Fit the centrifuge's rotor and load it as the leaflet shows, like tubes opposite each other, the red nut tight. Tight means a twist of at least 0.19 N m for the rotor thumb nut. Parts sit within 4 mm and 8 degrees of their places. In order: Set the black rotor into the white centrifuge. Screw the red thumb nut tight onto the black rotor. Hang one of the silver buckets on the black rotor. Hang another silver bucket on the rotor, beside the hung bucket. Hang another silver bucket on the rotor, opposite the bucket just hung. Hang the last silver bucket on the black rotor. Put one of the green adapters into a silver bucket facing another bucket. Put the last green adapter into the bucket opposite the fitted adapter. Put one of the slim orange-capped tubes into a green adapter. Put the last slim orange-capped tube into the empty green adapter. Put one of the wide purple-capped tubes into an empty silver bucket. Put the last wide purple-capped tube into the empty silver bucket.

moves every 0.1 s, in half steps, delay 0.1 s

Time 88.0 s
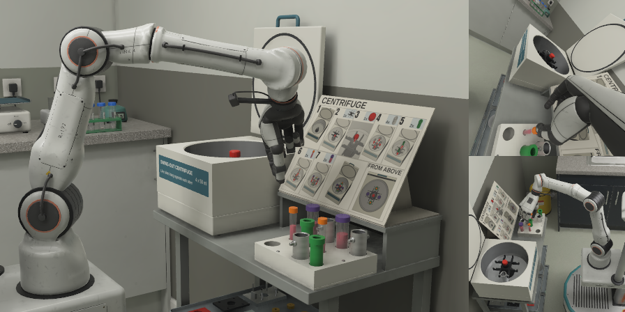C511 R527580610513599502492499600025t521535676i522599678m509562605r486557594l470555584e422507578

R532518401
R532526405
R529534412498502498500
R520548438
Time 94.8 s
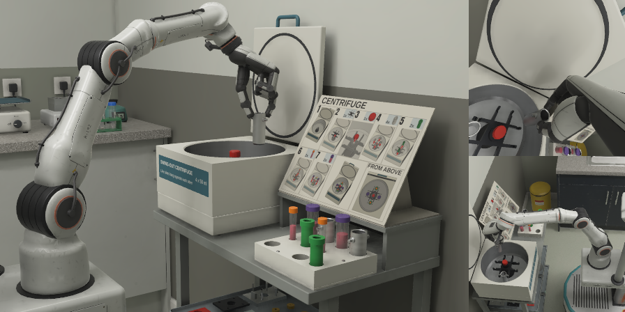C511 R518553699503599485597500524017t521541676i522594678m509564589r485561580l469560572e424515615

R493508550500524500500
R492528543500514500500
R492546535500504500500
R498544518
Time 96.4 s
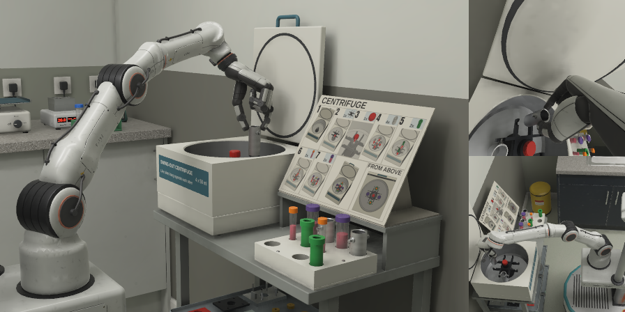C511 R515566715501599485600500507017t521541676i522594678m509564589r485561580l469560572e429528632

hold
hold
hold
hold
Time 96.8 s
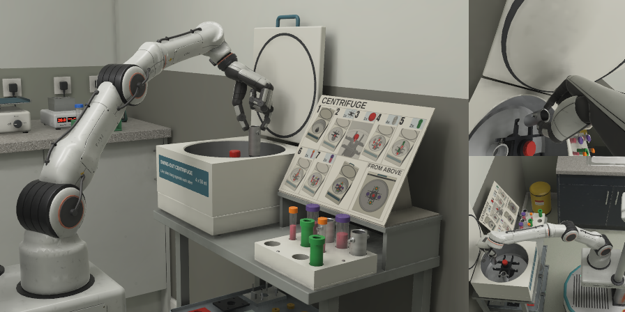C511 R515566715501599485600500507017t521541676i522594678m509564589r485561580l469560572e429528632

hold
R498498498
R495508493502498500500
R493524491502496500500
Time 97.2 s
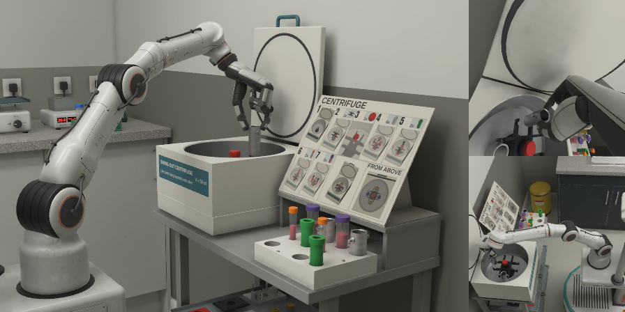C511 R515566715501599485600500507017t521541676i522594678m509564589r485561580l469560572e428527631

R495540491502496500500
R498554496
R498566498
R498570498
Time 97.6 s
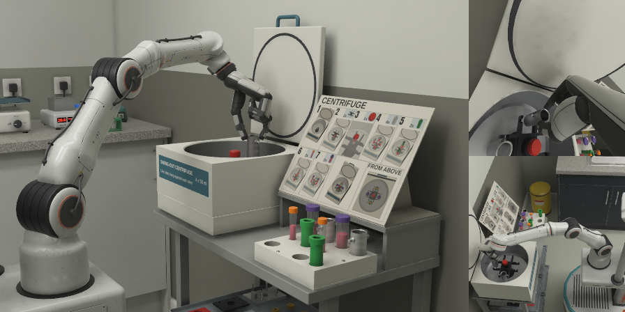C511 R514574714501599485600500509017t521541676i522594678m509564589r485561580l469560572e427524627

R498564498
R500548496
R500532496
R498522498
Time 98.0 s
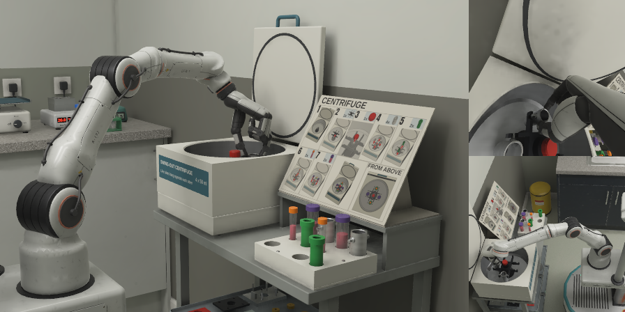C511 R514589714501599485600500509017t521541676i522594678m509564589r485561580l469560572e426523626

R498510498t499510498i502489497
hold
hold
hold
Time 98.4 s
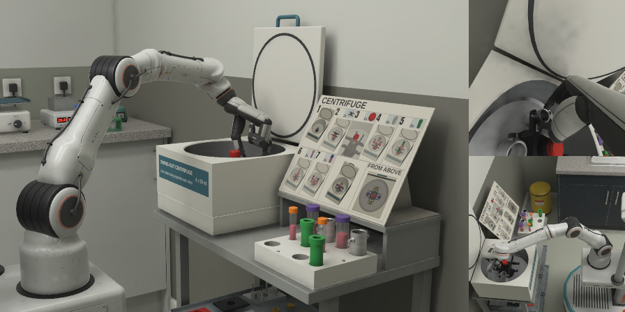C511 R514592714501599486600500509017t521540676i522593678m509564589r485561580l469560572e426523626

hold
R500496496
R501496494
hold
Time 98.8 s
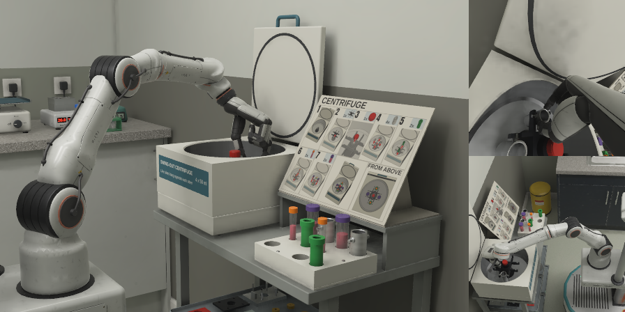C511 R514592714501599486600500509017t521540676i522593677m509564589r485561580l469560572e426523626

hold
hold
hold
hold
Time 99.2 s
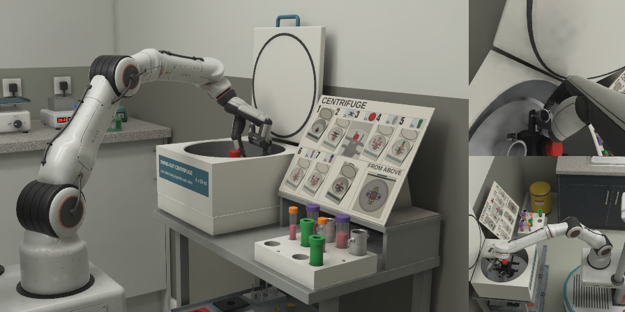C511 R514592714501599486600500509017t521540676i522593678m509564589r485561580l469560572e426522626

hold
hold
Rt501509498i501491498
Rt500504499i500496499
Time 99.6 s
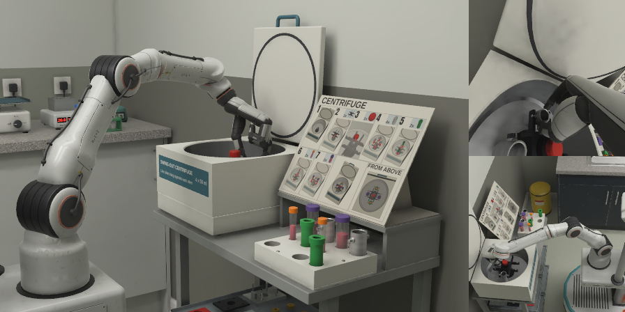C511 R514592714501599486600500509017t521540676i522593678m509564589r485561580l469560572e426522626

Rt500499500i500501500
R498488496
R498474496t500499500
R501454494
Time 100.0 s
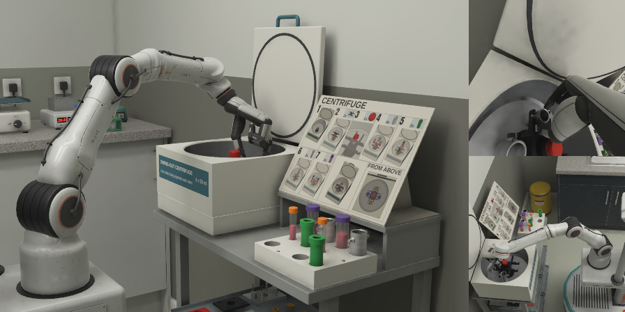C511 R514591714501599486600500509019t521539676i522595678m509564589r485561580l469560572e426522626

R503436490t500498500m500499503r500499502l500499502
R509434475500494500500i499500500m500499508r501497505l501497504
R517442455500484500500i499501500m500499508r501495506l501497508
R525458432500474500500r500498508l500499505
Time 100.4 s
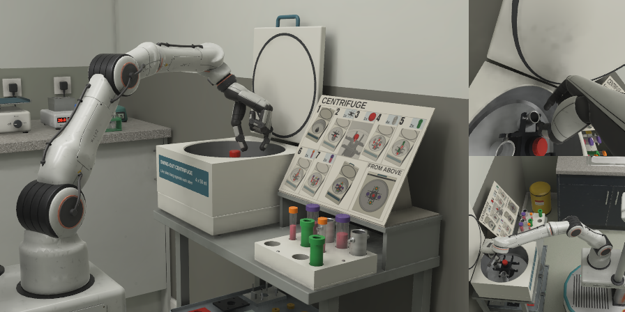C511 R516578711502599486599500512020t521537676i522595678m509562595r486559584l469557576e425519621

R528472416502468502500t501498500i500502500m500497506l500499503
R534482405502466502500t501497500i500503500m500498506r500501505l501500502
R536486399502464500500r500500503l501500502
R536492399502466500500t500499500m499501503r500500503l501500502
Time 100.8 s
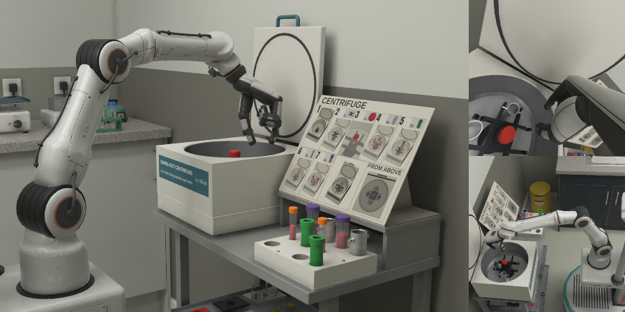C511 R522573695504599486594501533022t521535676i522598678m509560601r486557590l469556580e422512608

R536496399502470502500l500500503
R536500403502470502500m500501502
R531502415502468500500m500501502l501500502
R528506416502464500500
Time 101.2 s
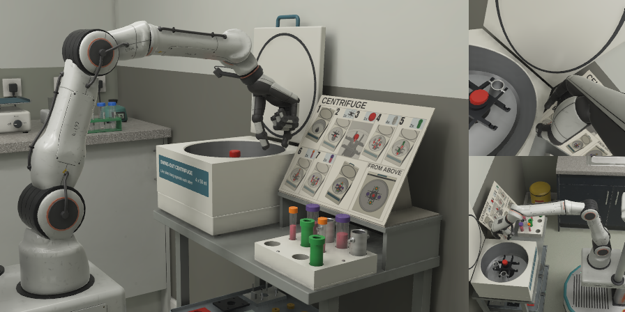C511 R530572674506599489583502555024t521534676i522599678m509560604r486557593l469556584e418507595

R531510413502464502500m500501501
R535514407502464502500
R536516403502464502500
R536516401502464502500
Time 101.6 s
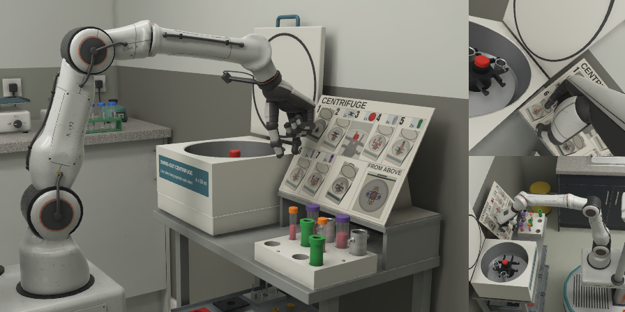C511 R538575653508599492563501578025t521534676i522599678m509561605r486557594l470556585e420507588

R536516403500464502500
R538518401500462502500
R538518403500462502500
R536518403500464502500
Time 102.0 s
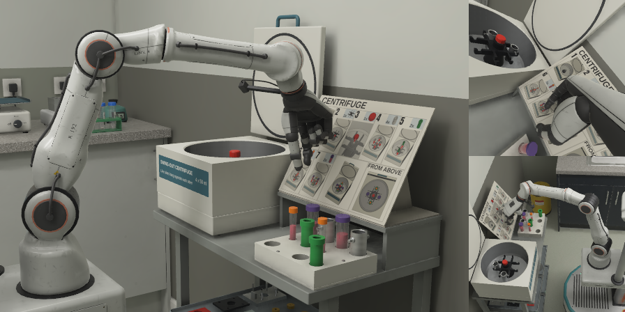C511 R545578634509599495542500591025t521534676i522599678m509561605r486557594l470556585e427509585

R536518405500464502500
R533520415500466502500
R525524432500470504500
R517538455498480504500
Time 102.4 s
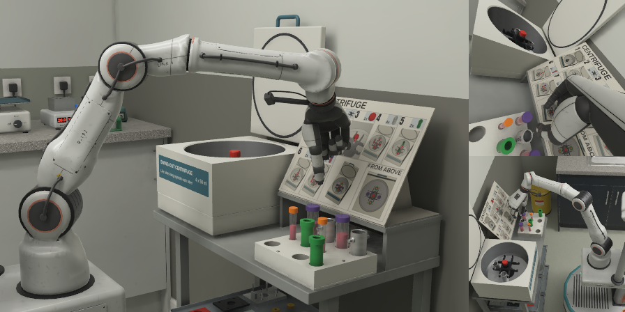C511 R553582614510599499516499599025t521534676i522599678m509561605r486557594l470556585e442515580

R511556471
R504554484
R499540492
R496520500
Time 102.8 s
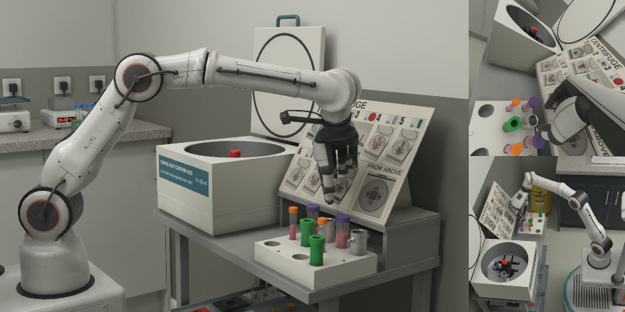C511 R556594606508600500507500600025t521534676i522599678m509561605r486557594l470556585e449520577

R496512502
R498504502
R498502500
hold
